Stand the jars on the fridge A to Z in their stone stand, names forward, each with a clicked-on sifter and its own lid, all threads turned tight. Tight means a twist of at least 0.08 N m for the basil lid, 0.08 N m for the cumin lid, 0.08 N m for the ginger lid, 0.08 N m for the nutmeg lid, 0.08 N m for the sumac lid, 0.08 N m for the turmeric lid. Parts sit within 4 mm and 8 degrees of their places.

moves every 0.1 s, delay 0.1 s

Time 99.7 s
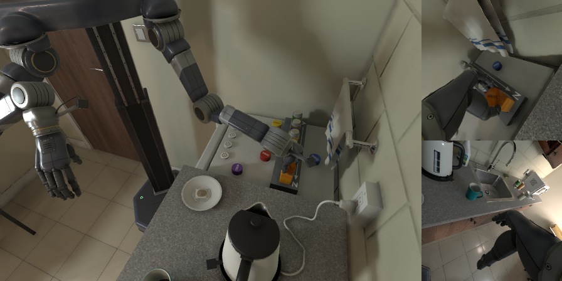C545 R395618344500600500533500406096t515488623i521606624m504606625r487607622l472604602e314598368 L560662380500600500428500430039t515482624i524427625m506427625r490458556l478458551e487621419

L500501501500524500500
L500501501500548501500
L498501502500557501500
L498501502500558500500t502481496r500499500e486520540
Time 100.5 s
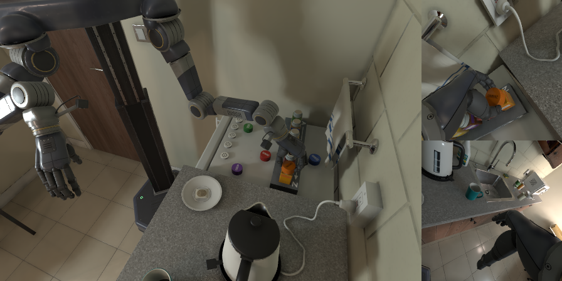C545 R395618344500600500533500406096t515488623i521606624m504606625r487607622l472604602e314598368 L560662380500600500411500546039t516482624i524427625m506427625r490457556l478458551e480633440

L500501502500552500500
L500501502499553500500
L499501502499555500500t500489498i499506499m500506499
L500501502500557500500t500498500i500501500m500501500
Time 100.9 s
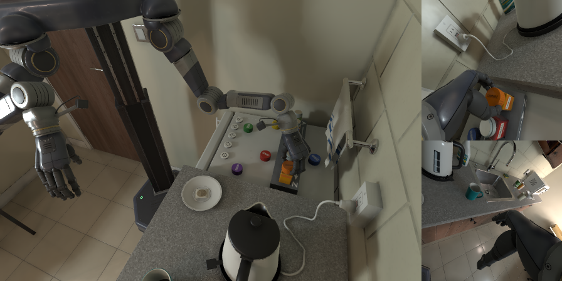C545 R395618344500600500533500406096t515488623i521606624m504606625r487607622l472604602e314598368 L560662380500600500468500595039t516482624i524427625m506427625r490457556l478458551e489629444

L500500503500550500500t500501500i500499500m500499500
L500499503499529500500t500502500i500498500m500498500
L499498502499503500500t500503500i500497500m500497500
L499498502500475500500t499505500i500495500m500494500r500501501l500501501
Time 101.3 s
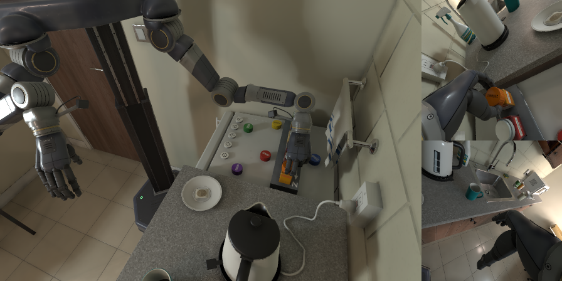C545 R395618343500600500533500406096t515488623i521606624m504606625r487607622l472604602e314598368 L560663380500600500524500597044t517484624i524424625m506425625r490457556l478458551e503619442

L499498502500456500500t499503500i500495500r500502504
L498498501499449500500t499501500l501502505
L498498500499448500500i500499500r500501507l501501504
L499499500500449500500l501502504
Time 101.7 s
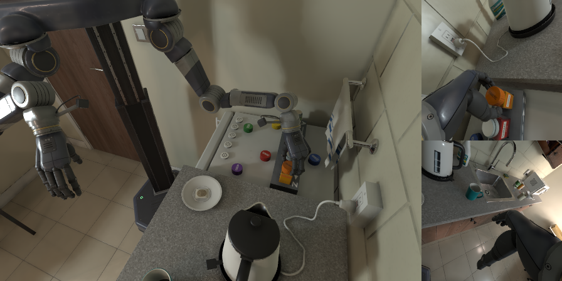C545 R395618344500600500533500406096t515488623i521606624m504606625r487607622l472604602e314598368 L560662381500600500461500592053t516487624i524419625m506419625r490459560l478460554e491628444

L500499499500450500500r500500504l500500504
L500499499500450500500r500500502
L500499500500450500500l500500502
L499500501500449500500r500500501
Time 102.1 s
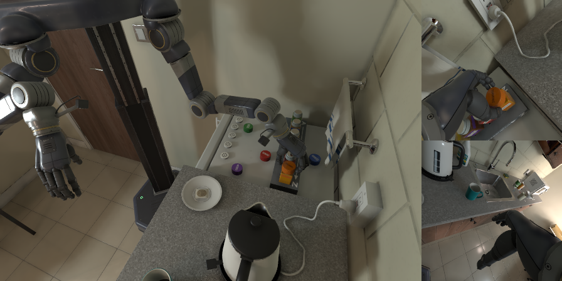C545 R395618344500600500533500406096t515488623i521606624m504606625r487607622l472604602e314598368 L560662380500600500409500541052t516487624i524419625m506419625r490460565l478461559e480633442

L499499500501448500500e510489475
L500499500501447500500
L501499501501447500500t499495500i500505500m500505500
L500499500500447500500
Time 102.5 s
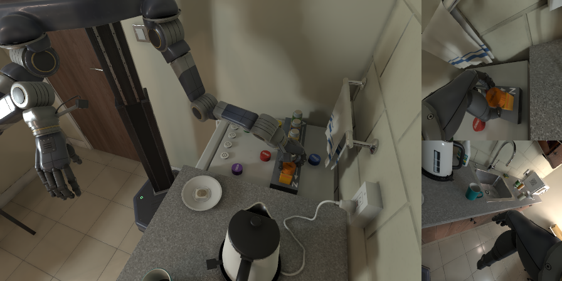C545 R395618344500600500533500406096t515488623i521606624m504606625r487607622l472604602e314598368 L560662380500600499406500465052t516487624i524420625m506419625r490460566l478461559e483629432

L499498500500452500500t500495500i500505500m500505500
L498498501501470500500t500501500i500505500m500505500
L499499501500493500500t501502500i500505500m500505500
L500500502500521501500i499500500m500505500
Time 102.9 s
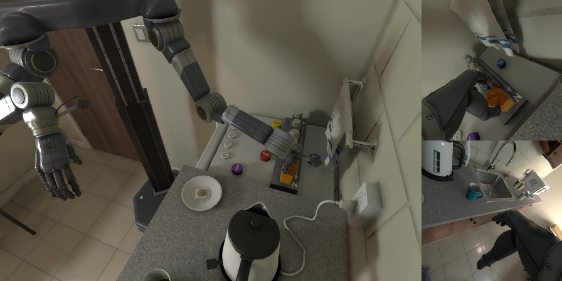C545 R395618343500600500533500406096t515488623i521606624m504606625r487607622l472604602e314598368 L560662380501600500439501421043t514485624i524426625m506426626r490460566l478461559e490618417

L500501502500542501500t501494500i499501500m500501500
L499501501500551500500t501486498i499505499m500503498r500500498l501499498
L498500500500552499500t501480496i499508498m500506497r500500497
L499500501500552500500t500481496i499510498m500508497r500500497l501499497
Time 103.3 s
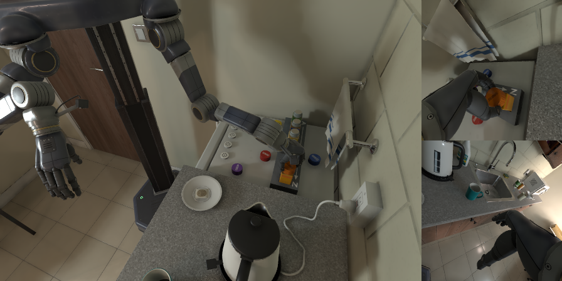C545 R395618344500600500533500406096t515488623i521606624m504606625r487607622l472604602e314598368 L560663380500600500405500470040t515483624i524426625m506428625r490460565l479461558e484627428

L499500501500552500500t500481497i499512498m500510498r500500497e492511530
L499499501500552500500t500482497r500500497l500500498
L499499501500551500500r500500497l500500498
L499500501499550500500i499511498r500500497l500500498
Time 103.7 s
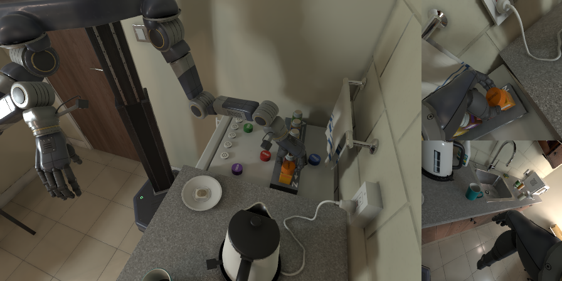C545 R395618344500600500533500406096t515488623i521606624m504606625r487607622l472604602e314598368 L560663380500600501411500545039t515482624i524427625m506428625r490460561l479460555e480632441

L499500501499550500500
L499500501500551500500t501481496r500499497l500499498
L500500501500552500500t501485497i499508498m500507497
L500500501500554501500t500494499i500503499m500503499r499500500l501500500
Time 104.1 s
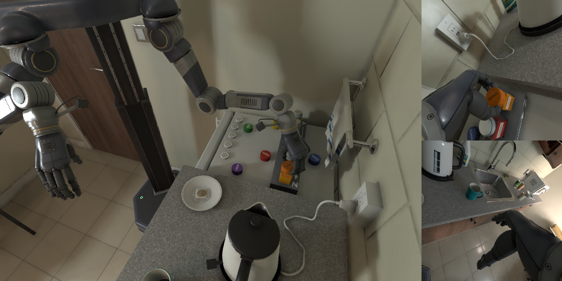C545 R395618344500600500533500406096t515488623i521606624m504606625r487607622l472604602e314598368 L560663380501600500466500594039t514482624i524427625m506428625r490459558l478459553e488630444

L499499502500553501500t500501500i500499500m500499500r500501502l500501501
L499498502500535500500t500502500i500498500m500498500
L499498502500514500500t500503500i500497500m500497500
Lt500504500i500496500m500496500
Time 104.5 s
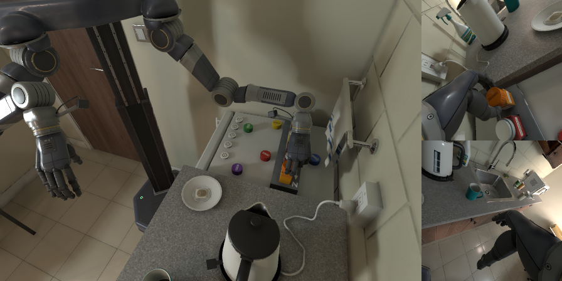C545 R395618344500600500533500406096t515488623i521606624m504606625r487607622l472604602e314598368 L560663380501600499526500597044t515484624i524425625m507426625r490460559l478460553e503618442

Li500495500m500494500r500500502l500500502
Lt500501500i499497500r500499503l501501503
Lr500500504l501502503
L499500500r500500504l501501503
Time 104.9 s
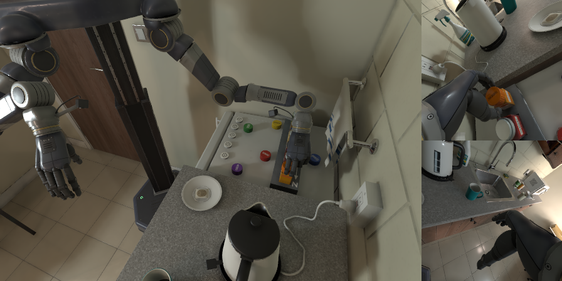C545 R395618344500600500533500406096t515488623i521606624m504606625r487607622l472604602e314598368 L560662380500600500527500596052t514487624i524420625m507420625r490459562l479461556e504618441

Lr500500502
Lr500500502
Ll500500501
hold
Ll500499501
L499500500500490500500
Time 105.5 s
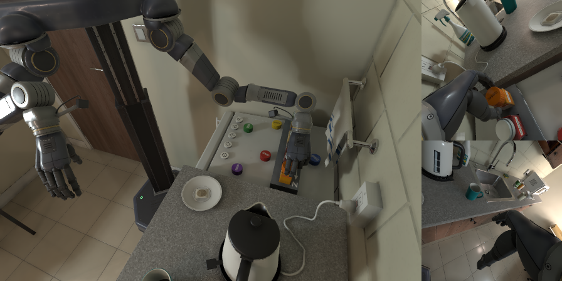C545 R395618344500600500533500406096t515488623i521606624m504606625r487607622l472604602e314598368 L560663380500600500527500596052t514487624i523420625m507420625r491460565l479462559e504618441

L499500500500470500500
L498499501500454500500
L498498501500448500500
L498498501500448500500
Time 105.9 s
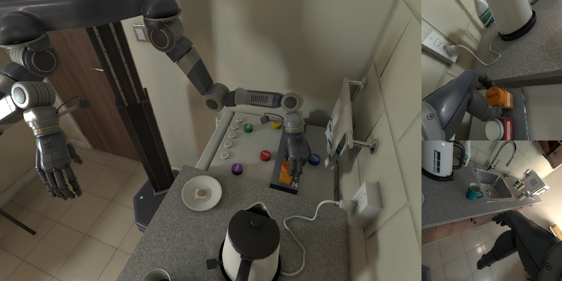C545 R395618344500600500533500406096t515488623i521606624m504606625r487607622l472604602e314598368 L560663380500600500478500598052t514487624i523420625m507420625r491460566l479461559e495626444

L499499500500449500500
L500499499500450500500
L500499500500450500500
L499500500500450499500e495500487
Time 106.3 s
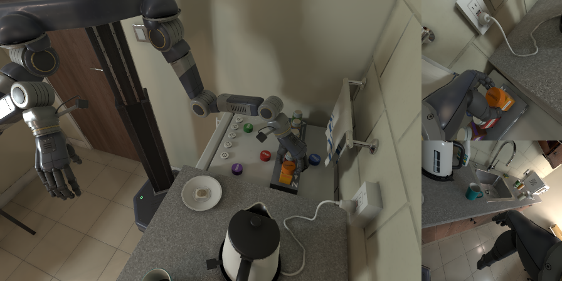C545 R395618344500600500533500406096t515488623i521606624m504606625r487607622l472604602e314598368 L560663380499600500417499555052t514487624i523420625m507420625r491460566l479461559e482632443

L499500500500449499500
L500499500500448500500
L500499500500447500500
L499499500501447500500t501495500i500505500m500505500
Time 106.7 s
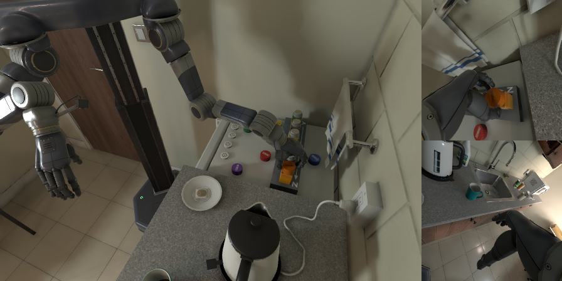C545 R395618344500600500533500406096t515488623i521606624m504606625r487607622l472604602e314598368 L560663380500600499402500482052t514487624i523420625m507420625r491460566l479461559e482631435

L499499501501447501500
L499499501500454501500t500495500i500505500m500505500
L499499500500472500500t500501500i500505500m500505500
L499499501500495500500i500505500m500501500
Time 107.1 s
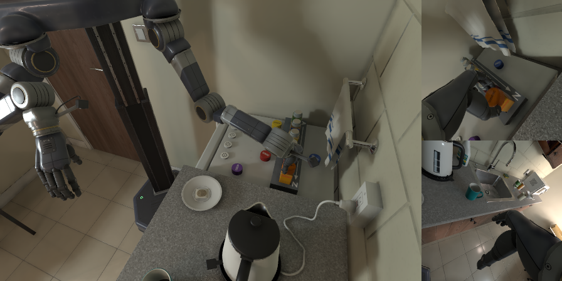C545 R395618343500600500533500406096t515488623i521606624m504606625r487607622l472604602e314598368 L560663380500600500437500422043t515483624i523425625m507424626r491460566l479461559e489619419

L499499502500523500500i500505500
L499501502500544500500t500498500i500501500m500501500
L499501501500552500500t500490499i500503499m500505499r500500499l500500499e483529541
L499500501500553500500t501483498i499507499m500508498r500500497l500500497
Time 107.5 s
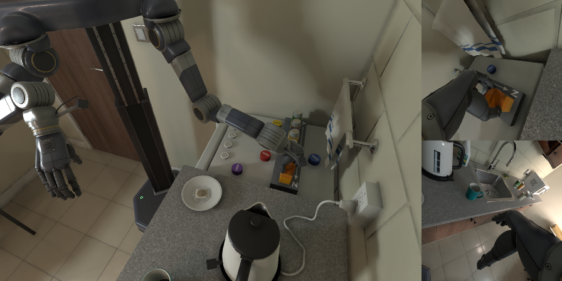C545 R395618344500600500533500406096t515488623i521606624m504606625r487607622l472604602e314598368 L560663380500600500412500453043t515485624i524428626m506426626r491460566l479461559e486624424

L499500501500553500500t501480496i499510498m499509497
L499500501500552500500r500500497l501499497
L499500501500551500500t500481496i499511497m500511497r500500497
L500500501499550500500l501499498
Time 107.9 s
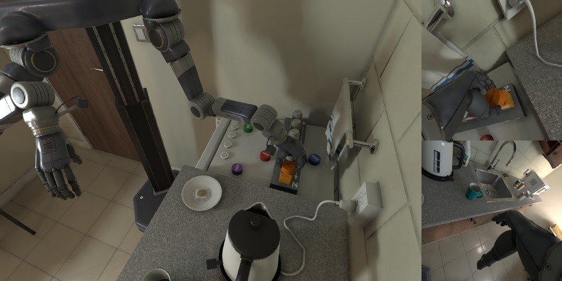C545 R395618344500600500533500406096t515488623i521606624m504606625r487607622l472604602e314598368 L560663380500600501404499529040t516482624i524428626m506427625r491460562l479460556e480632439

L500500501499550500500r499500497l500500498
L500500502499550500500
L500500502500551500500r500499497l500500498
L500500501500552500500t501485498i499508499m499508498r500499499
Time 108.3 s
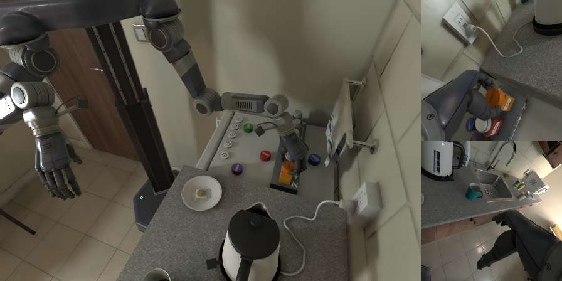C545 R395618344500600500533500406096t515488623i521606624m504606625r487607622l472604602e314598368 L560663380501600500450500586039t515483624i524429625m507428625r490460559l479460553e485631444

L499500501500553501500t500495500i500503500m500503500r500500501l501500500
L500500502500550501500t500501500i500499500m500499500l500500501
L500499502499533501500t500502500i500498500m500498500
L500499502500510501500t499503500i500497500m500496500
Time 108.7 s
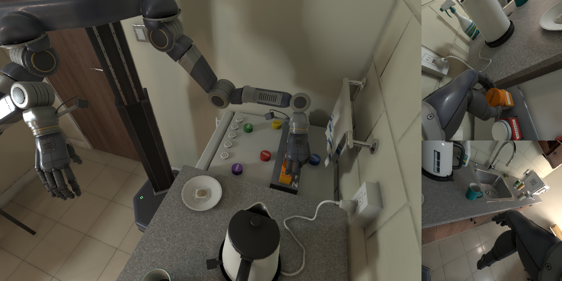C545 R395618344500600500533500406096t515488623i521606624m504606625r487607622l472604602e314598368 L560663380501600500520500598043t516485625i524427625m506426626r490460559l479460553e501621442

L499499501500483501500t499504500i500496500m500496500e489511507
L499499501500462500500t500503500i500493500m500494500r500500502l500500502
L498498501500453500500t500500499i499493500m500496500r500500504
L498498501500451500500t500499500i499496500r500500504
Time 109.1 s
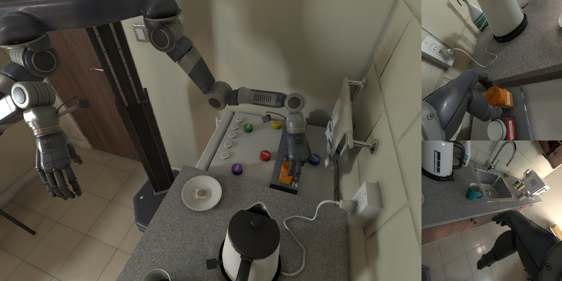C545 R395618344500600500533500406096t515488623i521606624m504606625r487607622l472604602e314598368 L560663380500600500488500599052t515488625i524421625m506421626r490460560l478460555e497624444

L499499500499451500500i499500500r500499503l500500502
L499499500499451500500i500501500r500500502
L499499500500451500500r500500502l500500502
L500499500500451500500r500500502l500500502
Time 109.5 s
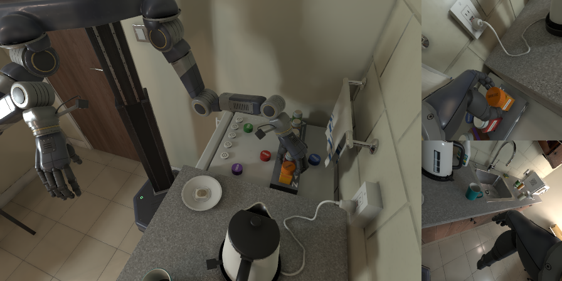C545 R395618344500600500533500406096t515488623i521606624m504606625r487607622l472604602e314598368 L560663380500600500425500566053t515487625i523419625m506420626r490460564l478460557e483632445

L500499500500451500500l501501502
L499500500500450500500t500496500i500504500m500505500l501501502
L499500501501449500500t500495500i500505500
L500499501501451500500t500495500i500505500m500505500
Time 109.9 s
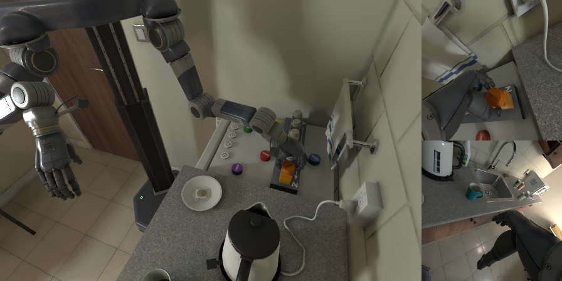C545 R395618344500600500533500406096t515488623i521606624m504606625r487607622l472604602e314598368 L560663380500600499400500498048t515485625i524421625m506422626r490460566l479461559e480632438

L500499500500469500500t500501500i500505500m500505500
L499499500500489500500i500505500m500505500
Lt500501500i500505500m500502500
Lt501495499i500501499m500501499
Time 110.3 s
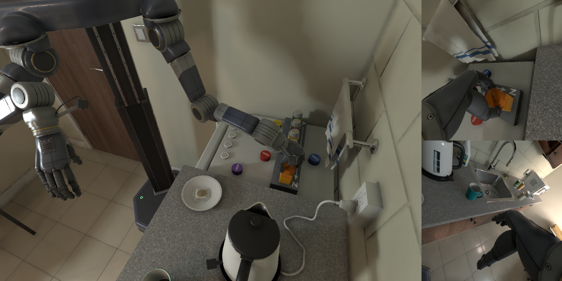C545 R395618343500600500533500406096t515488623i521606624m504606625r487607622l472604602e314598368 L560663380501600499408501461043t515486625i524427626m506428626r490460566l479461560e483627429

L499499501500503501500t501487498i500503499m500504498r500500498l500500498
L500500501500521501500t501481497i499506499m500507498r500500497e498507516
L500501501500542500500i499508499m500508498l501500497
L498501501500552500500t501483497i499510498m500509497r500500497
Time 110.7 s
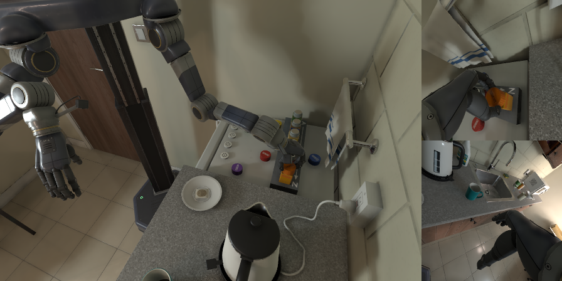C545 R395618343500600500533500406096t515488623i521606624m504606625r487607622l472604602e314598368 L560663380500600500402500482040t515482624i524426625m506427625r490460564l479461558e483629432

L498500501500553500500t501484497r500500497l501499497e496508527
L499501501500552500500i499509498r500500497
L500501501500552500500m500508498r500500497l500500498
L499500500500552500500r500500497l500500498
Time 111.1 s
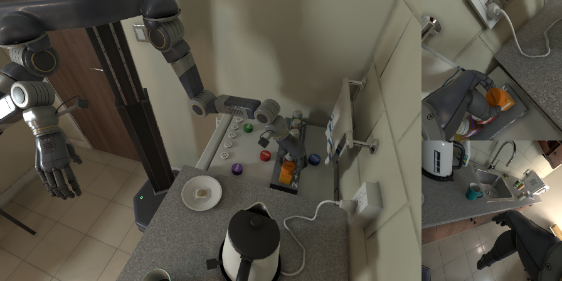C545 R395618344500600500533500406096t515488623i521606624m504606625r487607622l472604602e314598368 L560663380500600500418500557040t515482624i524427625m507428625r490460561l479460555e481633443

L499500501500553500500
L499501502500554500500i499508499r499499498l500499498
L499500502500556501500
L499500501500552501500
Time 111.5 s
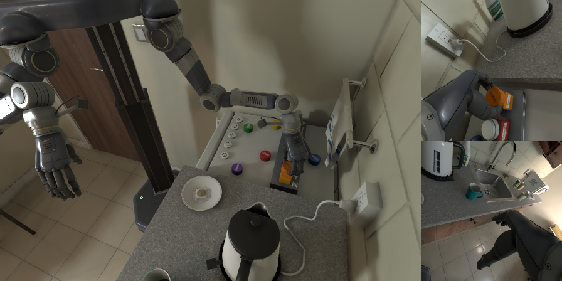C545 R395618344500600500533500406096t515488623i521606624m504606625r487607622l472604602e314598368 L560664380501600500483500599040t516482624i524427625m507428625r490459558l479459552e492628446

L499500501499541501500t498485497i499509498r500499499l500499499
L498499502500527500500
L497499502500513500500t492485497i499510498r500499499
hold
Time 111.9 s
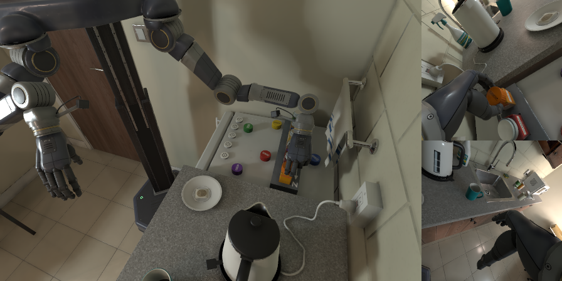C545 R396618343500600500533500406096t515488623i521606624m504606625r487607622l472604602e314598368 L561664379501600499534500594039t522482624i523426625m506429625r490458557l478458551e506616441

Lt489485497r500499499
Lt488485497
Lt493492499i500506499m501503499
Lt500499500i500501500m500501500r500501500
L497498502t500501500i500499500m500499500
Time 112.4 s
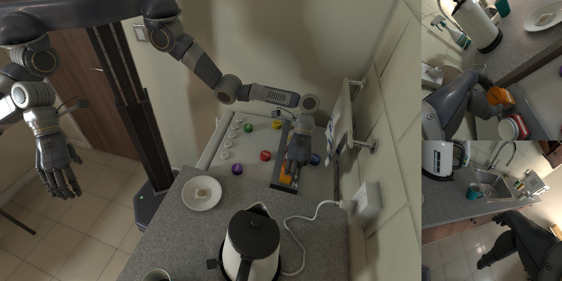C545 R395618344500600500533500406096t515488623i521606624m504606625r487607622l472604602e314598368 L561663379500600499534501594040t522482624i523425625m505429625r490457556l478458551e507615441

Lt500502500i500498500m500498500
L497493502501501500500t499501500i500499500m500499500
L498483501t500502500i500499500m500498500
L490481507501499500500t500501500i500499500
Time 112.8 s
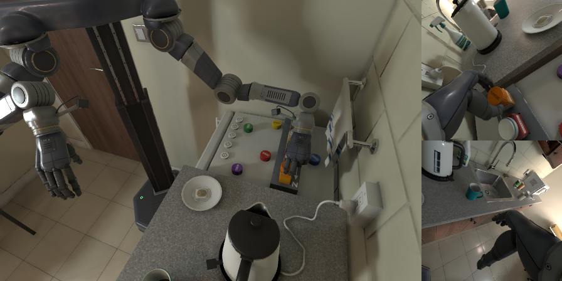C545 R395618344500600500533500406096t515488623i521606624m504606625r487607622l472604602e314598368 L560661380500600500536500593044t522484624i523423625m505427625r490458556l478458551e507615441

L473490519500496500500t500500499
L458503529500494500500t497499500m501497500r500501502l500501504
L452511533500493500500t495500500m501497500r500501506l500501503e451537527
L450516534500493500500t495500501m501497500r500501505l501502506
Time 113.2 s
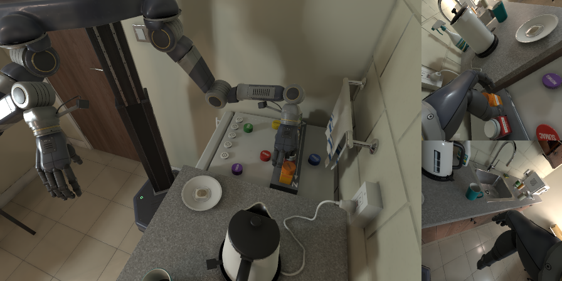C545 R395618344500600500533500406096t515488623i521606624m504606625r487607622l472604602e314598368 L548659389501600500530500596046t521484624i523422625m506424625r490459558l478459553e497625448

L451517533500493501500t496500500l501501504
L452518533500492501500r500499504l500500503
L452519533501493501500i501500500l500500502
L452518533501493501500t499500500r500500502
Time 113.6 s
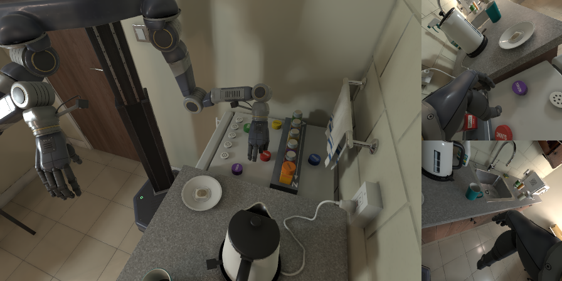C545 R395618344500600500533500406096t515488623i521606624m504606625r487607622l472604602e314598368 L527667403501600499518501598047t516484624i523422625m506422625r490459563l478460558e472637456

L452518533500493500500r500500502
L455519532500493500500r500501501l500501501
L460520528501494501500
L470520521501496501500
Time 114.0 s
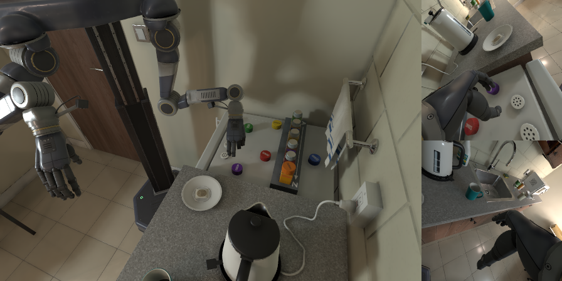C545 R395618344500600500533500406096t515488623i521606624m504606625r487607622l472604602e314598368 L507675417501600499508501600047t515484624i524422625m506422625r490460566l478461559e442638456

L484519512
L495515505
L500509502500500500500
L501504501
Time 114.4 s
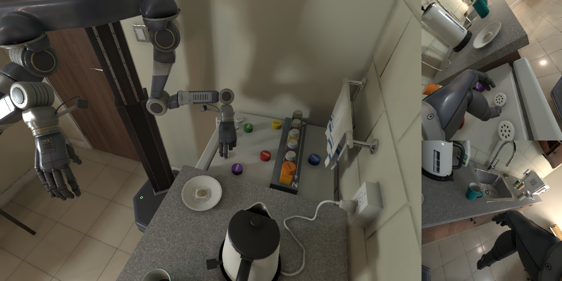C545 R395618344500600500533500406096t515488623i521606624m504606625r487607622l472604602e314598368 L501682421500600500505500600047t515484624i524422625m506422625r490460566l478461560e431635454

hold
L499500500
hold
hold
